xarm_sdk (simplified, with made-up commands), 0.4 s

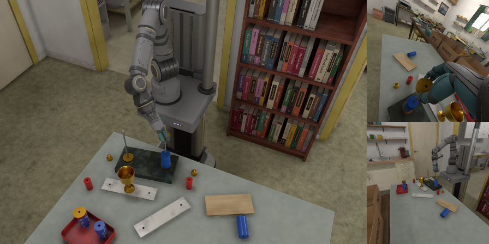R 387 164 1020, -20 24 -95, 75 66 1, 36, tips 13 14 104, 18 62 105, 3 63 105. Base. Camera 1100 560 1954, -63 -28 -73, -41 91 0
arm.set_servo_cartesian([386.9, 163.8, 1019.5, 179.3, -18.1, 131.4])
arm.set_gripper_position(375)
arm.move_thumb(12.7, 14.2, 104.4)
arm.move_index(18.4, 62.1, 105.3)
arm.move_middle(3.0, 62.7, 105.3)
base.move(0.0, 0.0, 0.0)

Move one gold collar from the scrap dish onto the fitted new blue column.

arm.set_servo_cartesian([387.5, 163.8, 1012.8, 179.4, -17.7, 131.4])
arm.set_gripper_position(222)
arm.move_thumb(13.7, 25.1, 103.2)
arm.move_index(17.8, 55.6, 104.2)
arm.move_middle(3.2, 58.5, 104.4)
